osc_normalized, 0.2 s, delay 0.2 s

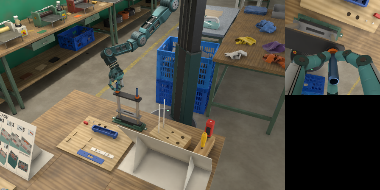R 573 234 286, 2 0 -100, 47 -88 0, 10, tips 0 -13 152, 12 7 151, -11 7 151. Base. Camera 921 1495 1166, -31 -75 -59, -92 40 -2

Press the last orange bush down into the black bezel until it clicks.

[-0.002, 0.004, 0.053, 0.000, 0.000, 0.000, 1.00, 0.000, -0.019, 0.011, 0.019, 0.018, 0.008, -0.021, 0.015, 0.000, 0.000, 0.000, 0.000]
